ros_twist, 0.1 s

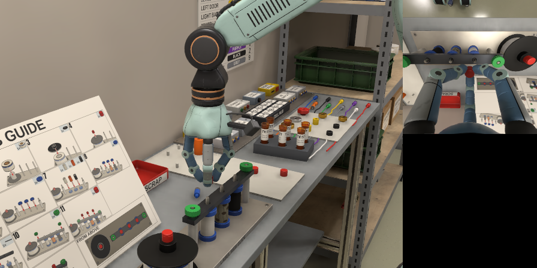R 371 139 140, -1 0 -100, 48 87 0, 12, tips 0 -14 146, 11 7 146, -12 7 146. Base. Camera -57 858 543, 49 -80 -35, -85 -52 0

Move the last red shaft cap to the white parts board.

twist: {linear: {x: 0.096, y: -0.185, z: 0.000}, angular: {x: 0.00, y: 0.00, z: 0.00}}
gripper: {position: 0.000}
thumb: {thumb_x: 0.000, thumb_y: 0.000, thumb_z: 0.000}
index: {index_x: 0.000, index_y: 0.000, index_z: 0.000}
middle: {middle_x: -0.011, middle_y: 0.000, middle_z: 0.010}
cmd_vel: {linear: {x: 0.000, y: 0.000}, angular: {z: 0.00}}
